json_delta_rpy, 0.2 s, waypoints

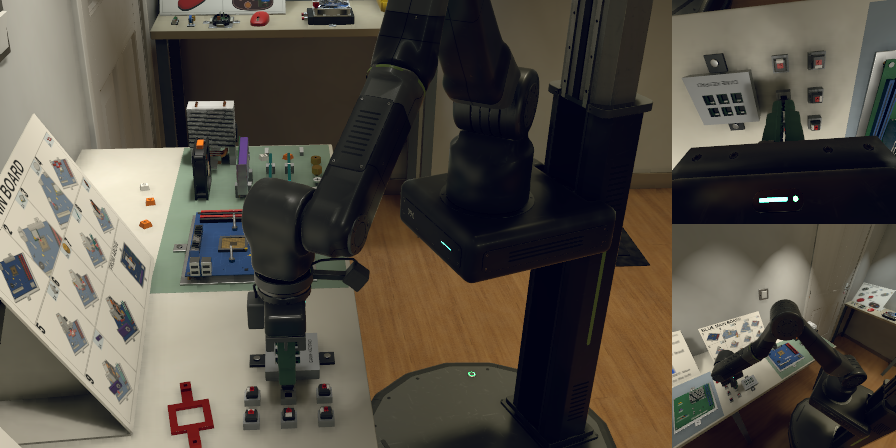R 553 321 45, 0 0 -100, 33 94 0, 3. Base. Camera 829 1122 705, -35 -81 -47, -92 39 0

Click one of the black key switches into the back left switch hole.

{"arm": {"position": {"x": -2.7, "y": -12.6, "z": 16.4}, "grip": 0.00}, "base": {"forward": 0.0, "left": -0.1, "turn_left": 0.0}}
